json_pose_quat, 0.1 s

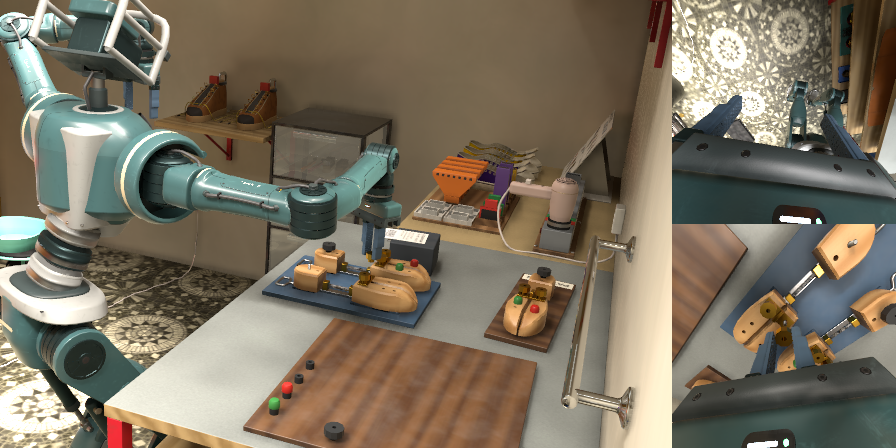R 444 -419 124, -1 0 -100, 9 100 0, 23. L 301 289 316, 0 0 -100, 0 -100 0, 110. Base. Camera -756 -1481 728, 68 66 -32, 72 -69 7
{"right": {"position": [0.444, -0.419, 0.124], "rotation": [0.006, -0.047, -0.999, 0.002], "gripper": 0.023}, "left": {"position": [0.301, 0.289, 0.316], "rotation": [0.000, -1.000, 0.000, 0.000], "gripper": 0.110}, "base": [0.000, 0.000, 0.000]}

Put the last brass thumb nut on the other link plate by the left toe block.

{"right": {"position": [0.445, -0.416, 0.109], "rotation": [0.004, -0.034, -0.999, 0.003], "gripper": 0.018}, "left": {"position": [0.301, 0.288, 0.316]}}
